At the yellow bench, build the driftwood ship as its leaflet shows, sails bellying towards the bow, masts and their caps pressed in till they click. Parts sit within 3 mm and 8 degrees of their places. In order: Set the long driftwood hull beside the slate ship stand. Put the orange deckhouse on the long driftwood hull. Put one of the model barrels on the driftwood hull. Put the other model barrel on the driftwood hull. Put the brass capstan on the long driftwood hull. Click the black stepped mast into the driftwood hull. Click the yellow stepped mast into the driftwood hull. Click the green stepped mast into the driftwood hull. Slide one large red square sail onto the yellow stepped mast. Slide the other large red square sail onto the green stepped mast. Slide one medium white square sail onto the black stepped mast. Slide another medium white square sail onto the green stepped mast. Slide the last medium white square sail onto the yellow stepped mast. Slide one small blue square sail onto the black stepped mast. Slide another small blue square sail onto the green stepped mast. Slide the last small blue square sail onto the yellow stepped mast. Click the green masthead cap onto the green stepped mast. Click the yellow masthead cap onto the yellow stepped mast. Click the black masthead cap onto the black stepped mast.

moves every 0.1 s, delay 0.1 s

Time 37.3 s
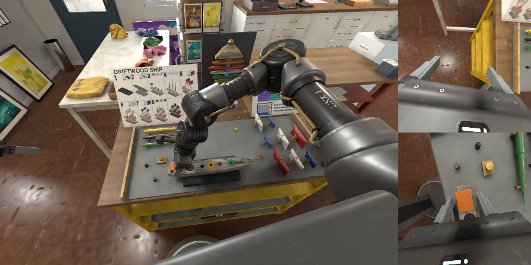C550 R479640326466594497488499599055e555550349 L350614329505587550600500491110e345541234

R500491500
R500483500
R500479500
R501482499
R500489500
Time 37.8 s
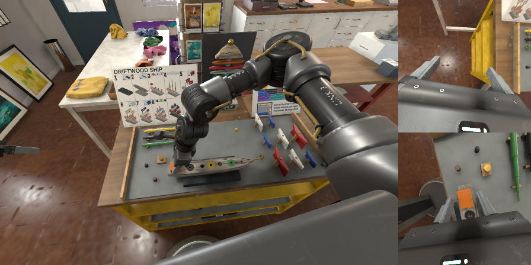C550 R479633326466594497488499599055e556545349 L350614329505586550600500491110e345541234

R500496500
hold
hold
R509495502500500500483
R520491504500499500500
R538491508500497499500
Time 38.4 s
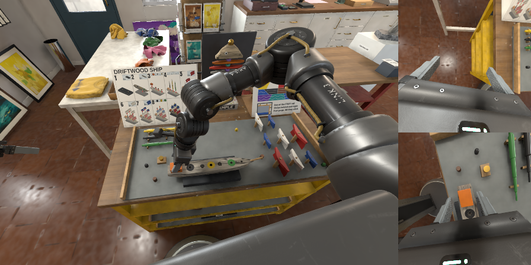C550 R480632326466594496488499599055e557544349 L350614329505587550600500491110e345541234

R552495512500496498500
R562499514500495497500e559493495
R567501515500495497500e563495490
R569503515500494497500e565497485
R568503515500494497500e563499481
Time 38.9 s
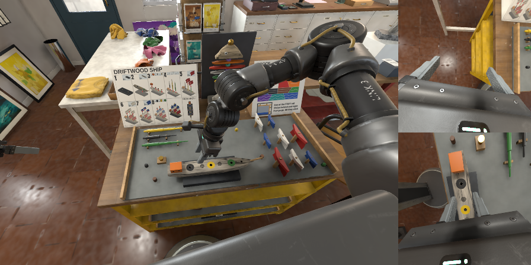C550 R506630332469595495481499598038e583540347 L350614329505587550600500491110e345541234

R568503516500495497500e562500477
R569503516501495497500e559501473
R568503516501495497500e554501471
R568504515501495497500e548502469
R567506515500495497500
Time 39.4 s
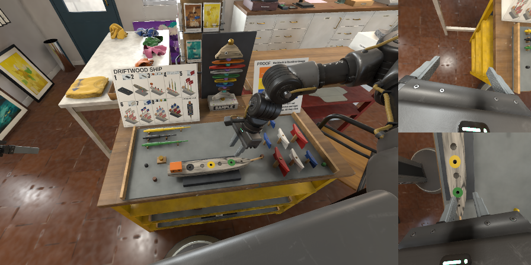C550 R544631340475596493471499596038e619540331 L350614329505587550600500491110e345541234

R565511515500495497500
R556520514501495497500
R546530511501496497500
R530533507
R516529504
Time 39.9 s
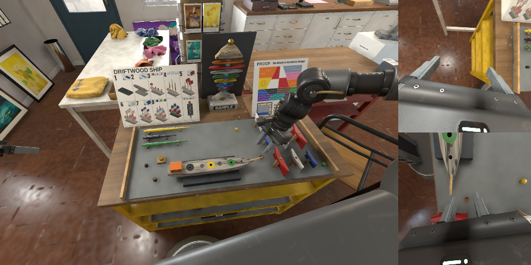C549 R570639346479597492464500593038e631545322 L350614329505586550600500491110e345541234

R506521502501499499500
R503514500
R501509500
R500507500e499501502
Re499499502
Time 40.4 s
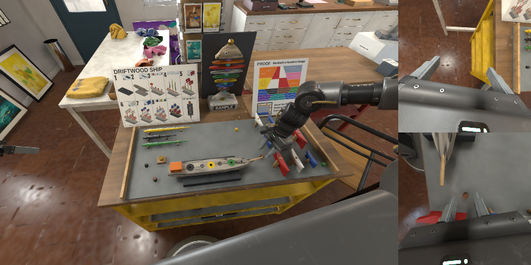C550 R575649347480598492462500593038e631550322 L350614329505587550600500491110e345541234

hold
hold
hold
hold
R500507500
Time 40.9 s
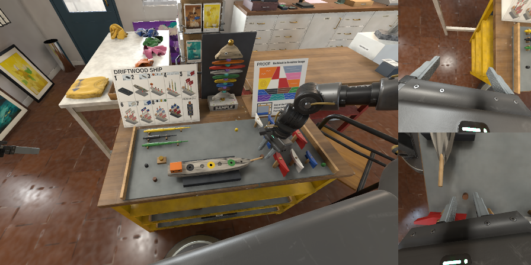C550 R575650347480598492462500593038e631550322 L350614329505587550600500491110e345541234

R500515500
R500518500
R500514500
R501508500
hold
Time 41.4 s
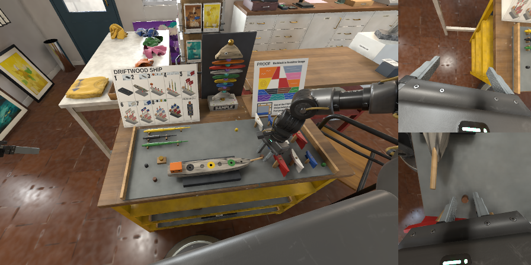C550 R575657347481598492462500593038e630553323 L350614329505587550600500491110e345541234

hold
hold
R499500500500500500462
hold
hold
hold
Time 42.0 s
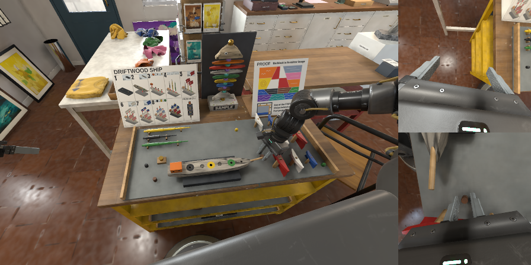C550 R575657348481598492462500593015e629553324 L350614329505587550600500491110e345541234

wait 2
R501498500
R500491500
R497483500
R483477503500496500500
R466475506499491500500e475484521
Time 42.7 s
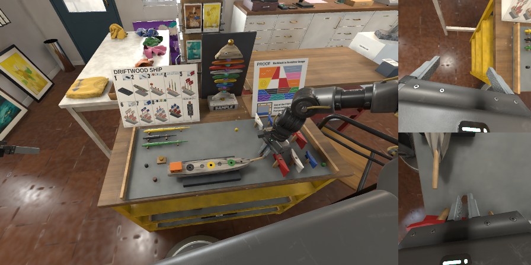C550 R574653348480598492462500593014e629551324 L350614329505587550600500491110e345541234

R450475509499487500500e461481531
R442476509500486500500
R440476500500484500500
R441475489500483500500
R447476476500484500500
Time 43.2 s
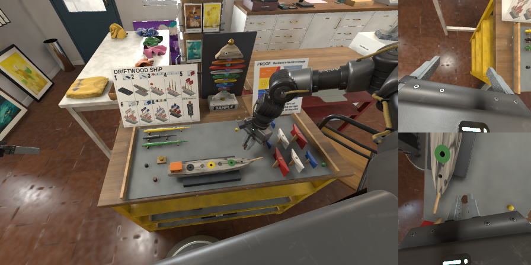C550 R548640350483598487441500581014e608542338 L350614329505587550600500491110e345541234

R451477466500484500500
R458484462500486501500
R466493465499488501500e466493510
R477504474499491500500
R486510484499494500500
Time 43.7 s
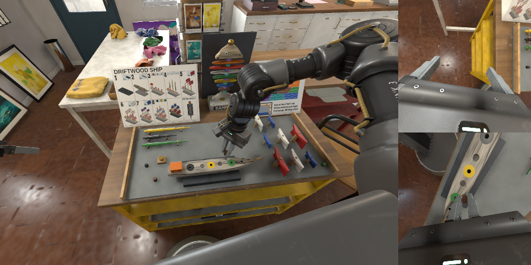C549 R526632334486598484424500564014e590538345 L350614329505587550600500491110e345541234

R494513492
R498511497
R499508499
R500505500
hold
